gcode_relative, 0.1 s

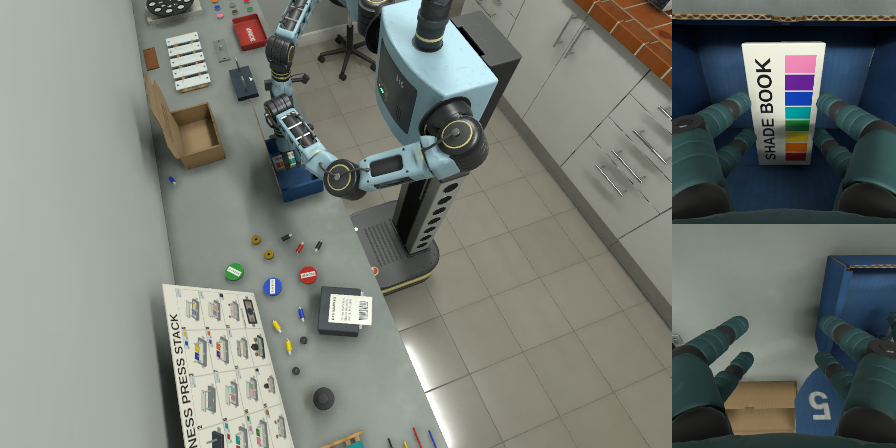R 363 -308 989, 14 0 -99, 1 100 0, 59, tips 18 -37 131, 19 38 131, -19 37 131, -19 -37 131. L 390 -139 938, 0 0 -100, 1 100 0, 50, tips 19 33 130, 19 -33 131, -19 -33 131, -19 34 131. Base. Camera 476 602 1883, -14 -43 -89, -94 34 -2

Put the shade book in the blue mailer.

T1 G91 G1 X0.0 Y0.0 Z0.0 A0.0 B0.0 C0.0 S59.3
T2 G91 G1 X-0.1 Y0.0 Z-11.6 A0.0 B0.0 C0.0 S35.1
